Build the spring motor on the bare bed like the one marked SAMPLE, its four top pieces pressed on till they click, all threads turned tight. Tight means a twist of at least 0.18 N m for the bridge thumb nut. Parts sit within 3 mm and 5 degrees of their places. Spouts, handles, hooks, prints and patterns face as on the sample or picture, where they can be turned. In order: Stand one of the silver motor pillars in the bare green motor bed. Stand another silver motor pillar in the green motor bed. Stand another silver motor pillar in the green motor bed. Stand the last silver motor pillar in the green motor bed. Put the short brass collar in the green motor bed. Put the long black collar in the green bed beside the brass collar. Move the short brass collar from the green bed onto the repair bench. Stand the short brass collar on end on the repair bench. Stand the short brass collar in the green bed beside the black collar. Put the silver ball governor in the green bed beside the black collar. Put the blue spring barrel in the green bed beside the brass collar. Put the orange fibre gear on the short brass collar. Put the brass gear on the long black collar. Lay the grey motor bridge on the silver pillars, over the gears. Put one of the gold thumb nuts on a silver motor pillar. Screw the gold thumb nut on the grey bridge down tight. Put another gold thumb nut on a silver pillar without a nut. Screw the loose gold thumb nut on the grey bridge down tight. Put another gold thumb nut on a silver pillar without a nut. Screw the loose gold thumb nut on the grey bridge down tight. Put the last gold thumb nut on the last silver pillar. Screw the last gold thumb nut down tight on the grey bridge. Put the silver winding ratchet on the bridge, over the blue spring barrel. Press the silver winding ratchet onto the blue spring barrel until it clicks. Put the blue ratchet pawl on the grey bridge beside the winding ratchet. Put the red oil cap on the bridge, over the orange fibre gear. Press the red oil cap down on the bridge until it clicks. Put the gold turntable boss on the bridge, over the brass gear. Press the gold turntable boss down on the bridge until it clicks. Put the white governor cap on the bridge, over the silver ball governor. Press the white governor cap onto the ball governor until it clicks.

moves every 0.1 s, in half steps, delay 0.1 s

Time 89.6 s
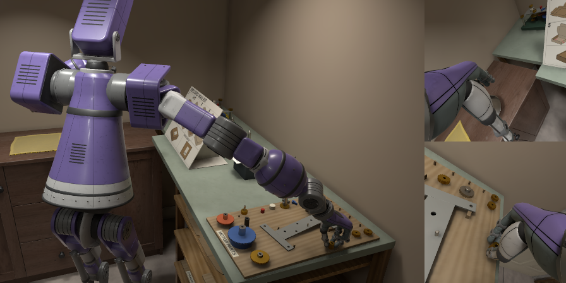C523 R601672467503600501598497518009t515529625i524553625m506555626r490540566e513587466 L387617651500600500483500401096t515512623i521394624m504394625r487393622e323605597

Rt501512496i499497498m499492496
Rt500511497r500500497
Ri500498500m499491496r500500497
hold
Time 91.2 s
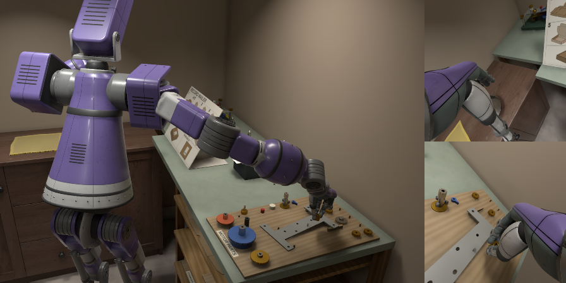C523 R592659488503600503567496574005t516532624i523549624m507556626r490543555e508585461 L387618651500600500483500401096t515512623i521394624m504394625r487393622e323605597

R471476572500438500500
R470476570500438500500
R470476570501440502500
R470476570501438502500
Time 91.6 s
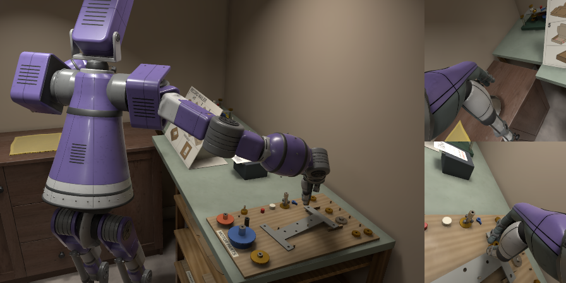C523 R585654502502600503529497596005t516532624i523549624m507556626r490543555e512585464 L387617651500600500483500401096t515512623i521394624m504394625r487393622e323605597

R472478569500440500500
R470478570500438500500
R470476570499440503500
R471476572499438503500m498490495
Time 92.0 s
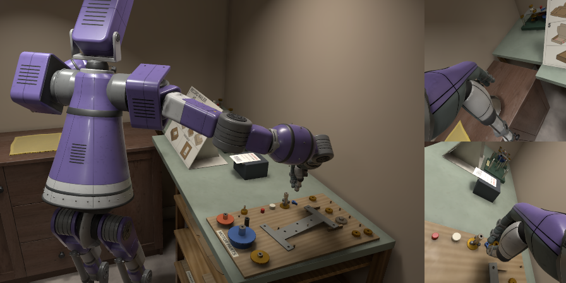C523 R579649516500600504485496599005t516532624i523549624m507556626r490543555e518585471 L387617651500600500483500401096t515512623i521394624m504394625r487393622e323605597

R470476570498440501500
R471478567500442500500
R477482554500452500500
R482486544500462500500
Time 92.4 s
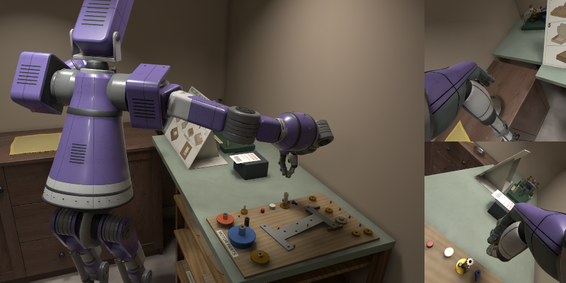C523 R574645529499600503451497587005t515532624i523549624m506555626r490543555e525583480 L387617651500600500483500401096t515512623i521394624m504394625r487393622e323605597

R488492526500476500500t498509497
R492494514501486502500
hold
hold
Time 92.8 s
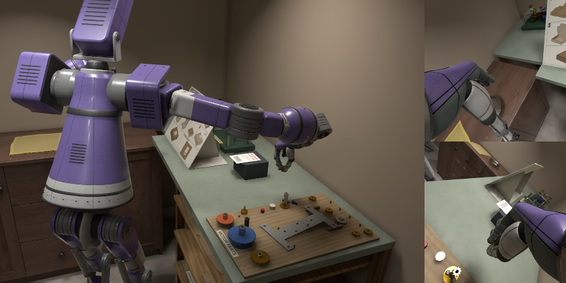C523 R571642535498600503434496575005t515532624i523549624m506555626r490543555e528582486 L387617651500600500483500401096t515512623i521394624m504394625r487393622e323605597

hold
B503501501
B512505504
B525512509
B538518513
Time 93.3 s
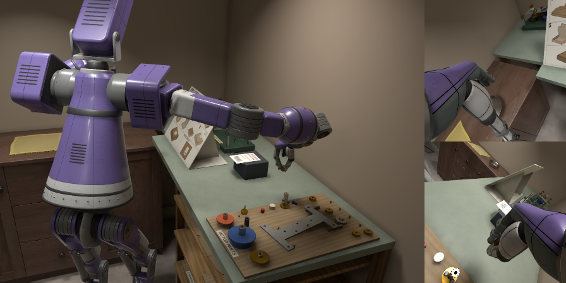C523 R571642537497600503434496575005t515532624i523549624m506555626r490543555e528582488 L386617652500600500484500401096t515512623i521394624m504394625r487393622e323605598

R497498511497500499500 B548523516
B555526519
R499500503 B558528520
B558527520
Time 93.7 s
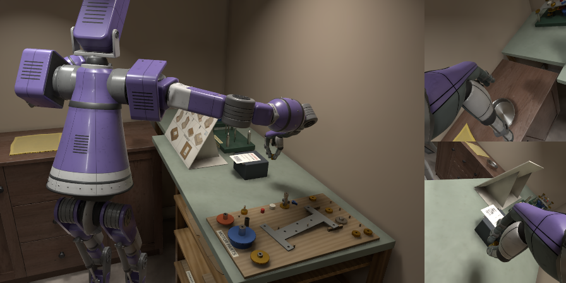C523 R564642564497600502430496572005t515532624i523549624m506555626r490543555e524582513 L375617671500600500488500401096t515512623i521394624m504394625r487393622e314605614

B556526519
B548522516
Rt497509498m500489495 B538518513
B527513510
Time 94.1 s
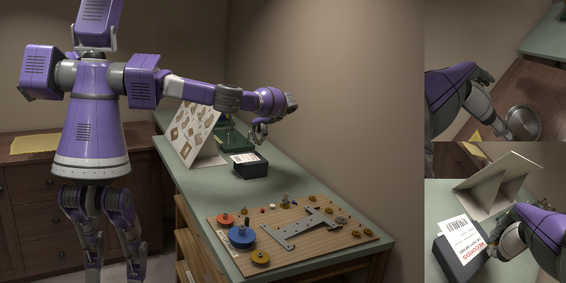C523 R554642597497600502427497568005t515532624i523549624m506555626r490543555e517582543 L360618694500600499493499400096t515512623i521394624m504394625r487393622e302605632

B514507505
B509502503
Rt500511497m498491495 B519500506
B535501511
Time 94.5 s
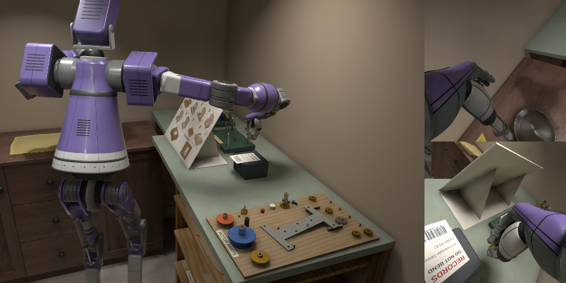C523 R551642608497600502425497566006t513530625i523549624m507555626r490543555e514582554 L354618701500600500495500400096t515512623i521394624m504394625r487393622e297605639

B548502514
B550503515
B542502513
B525501508
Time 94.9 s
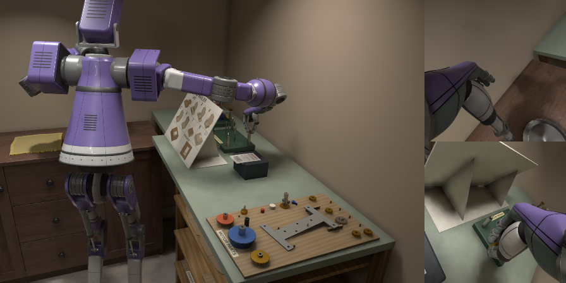C523 R550643631497600502423497564006t514531624i523549624m506555626r490543555e515582575 L350618717500600500499500400096t515512623i521394624m504394625r487393622e295605652

hold
hold
hold
hold
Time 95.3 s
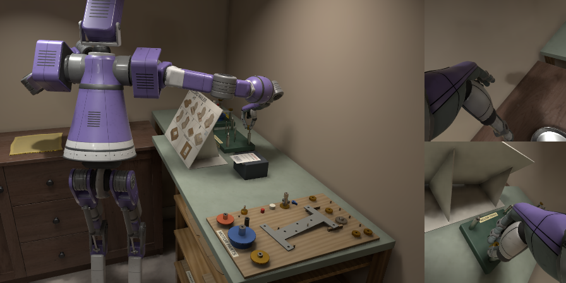C523 R549643639497600502422497563006t514531624i523549624m506555626r490543555e515582583 L348618722500600500500500400096t515512623i521394624m504394625r487393622e294605657

hold
hold
hold
hold
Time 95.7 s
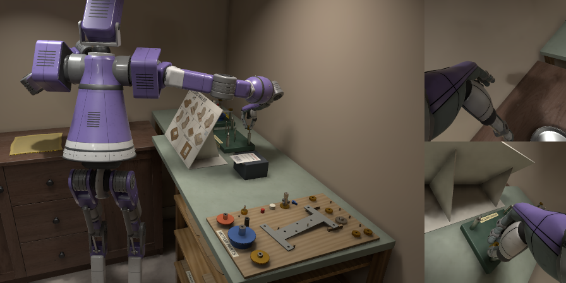C523 R549642639497600502422497563006t514531624i523549624m506555626r490543555e515582583 L348618721500600500500500400096t515512623i521394624m504394625r487393622e294605657

R495500508500490500500
R488502519500480500500
R479504534500464500500
R472504546500450500500
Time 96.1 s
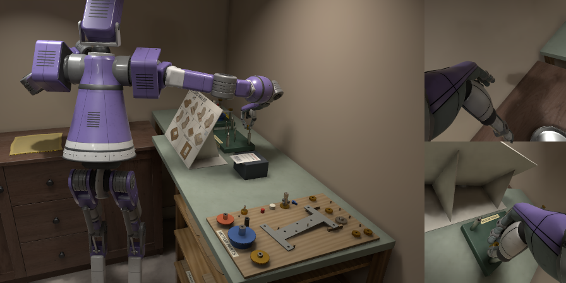C523 R548643640497600502418497557006t514531624i523549624m506555626r490543555e516581585 L348617721500600500500500400096t515512623i521394624m504394625r487393622e294605657

R466504556500440500500
R464504560500438500500
R463506558498436501500
R465506557498436501500
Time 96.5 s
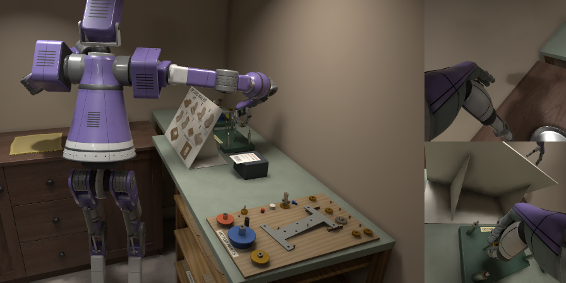C523 R541644651497600501402496522006t514531624i523549624m506555626r490543555e518579600 L348617721500600500500500400096t515512623i521394624m504394625r487393622e294605657

R461504559500434500500
R461504559500436500500
R467504553500442500500
R472504546500450500500
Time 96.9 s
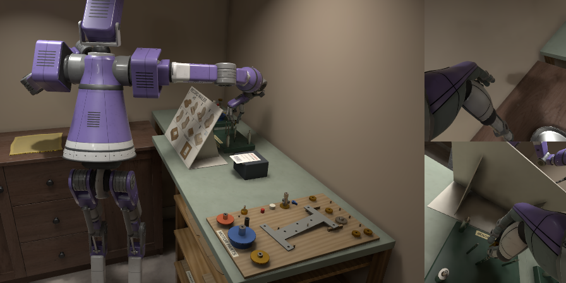C523 R534645662496600499403496476006t514531624i523549624m506555626r490543555e517577618 L348617721500600500500500400096t515512623i521394624m504394625r487393622e294605657

R479504531500464500500
R488502519500478500500
R495504508
R499506503
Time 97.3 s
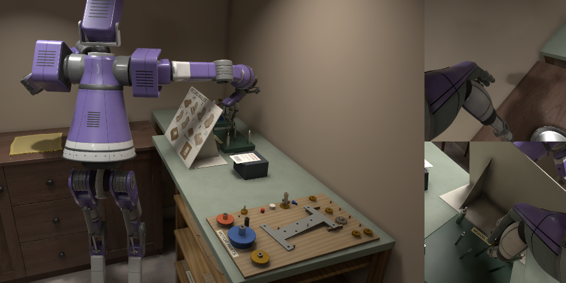C523 R529645669497600498412496452006t514531624i523549624m506555626r490543555e515576628 L348617721500600500500500400096t515512623i521394624m504394625r487393622e294605657

R500506500
hold
hold
hold
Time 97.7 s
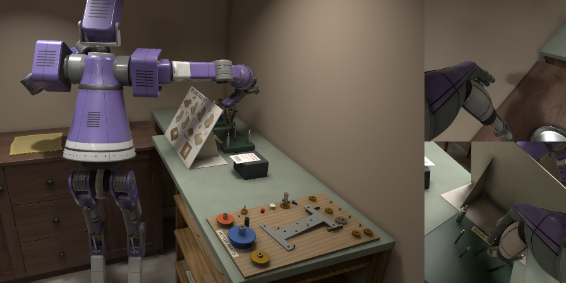C523 R529646670497600498414496450006t514531624i523549624m506555626r490543555e514577629 L348617721500600500500500400096t515512623i521394624m504394625r487393622e294605657

R500502500
R502508499
R502512499
R500512500
R498512501
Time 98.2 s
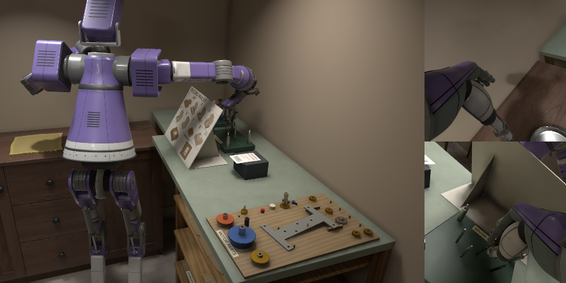C523 R529648669497600498414496450006t514531624i523549624m506555626r490543555e514577629 L348617721500600500500500400096t515512623i521394624m504394625r487393622e294605657

R500512500
R500512500
R502514499
R502498499t501512497m500492497
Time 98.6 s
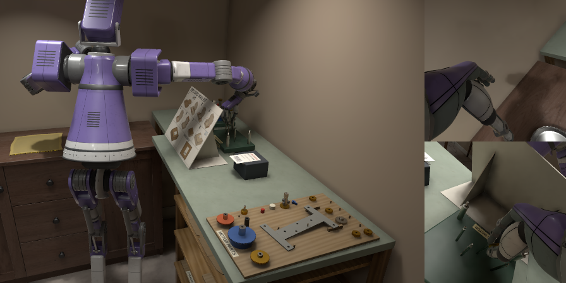C523 R529650670497600498413496450006t514530625i523549624m506554625r490543555e514578630 L348617721500600500500500400096t515512623i521394624m504394625r487393622e294605657

R501492497
hold
hold
Rt499510497m499490495
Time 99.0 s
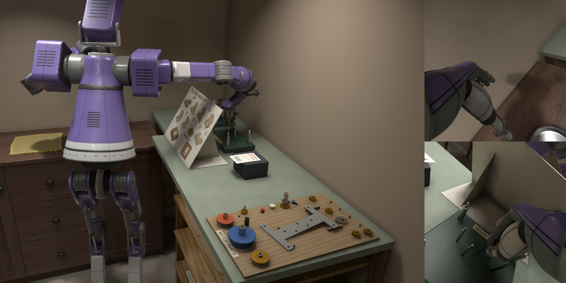C523 R529649669497600498413496450005t515532624i523549624m506555626r490543555e514578630 L348617721500600500500500400096t515512623i521394624m504394625r487393622e294605657

hold
hold
hold
R498502501
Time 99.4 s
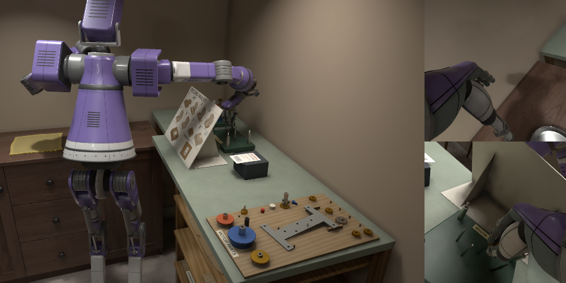C523 R529649670497600498413496450005t516532624i523549624m506555626r490543555e514578630 L348617721500600500500500400096t515512623i521394624m504394625r487393622e294605657

hold
R499500498
R501500497
hold
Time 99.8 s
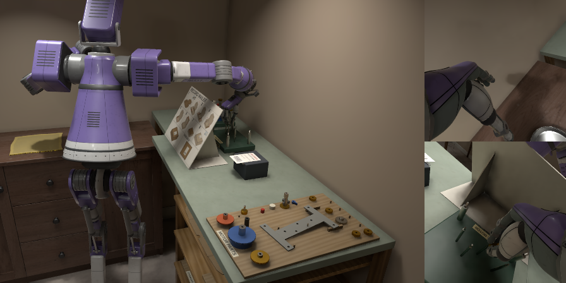C523 R529649670497600498414496450005t516532624i523549624m506555626r490543555e514578630 L348617721500600500500500400096t515512623i521394624m504394625r487393622e294605657

R503500498t498509497
R503500501
hold
R499502503
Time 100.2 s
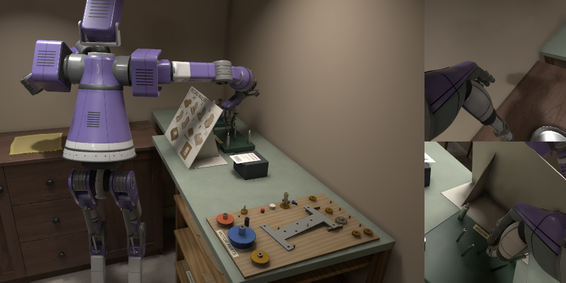C523 R529649670497600498414496450005t515531624i523549624m506555626r490543555e514578630 L348617721500600500500500400096t515512623i521394624m504394625r487393622e294605657

hold
R498502501
R498506501
R500510500
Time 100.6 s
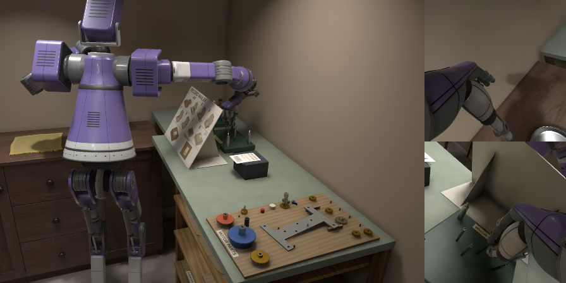C523 R529650670497600498414496450005t515531624i523549624m506554626r490543555e514578630 L348617721500600500500500400096t515512623i521394624m504394625r487393622e294605657

R502514499
R501512497t498511497m500492496
R500498500
hold
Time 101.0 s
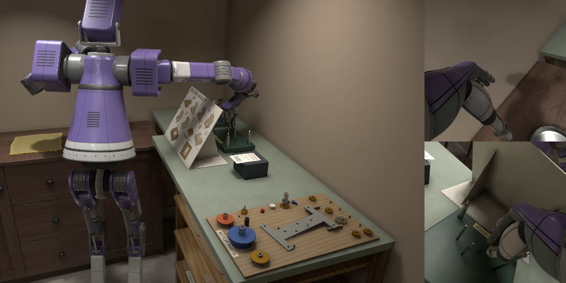C523 R529651670497600498414496450006t514530624i523549623m506554625r490543555e514579631 L348617721500600500500500400096t515512623i521394624m504394625r487393622e294605657

hold
hold
hold
hold
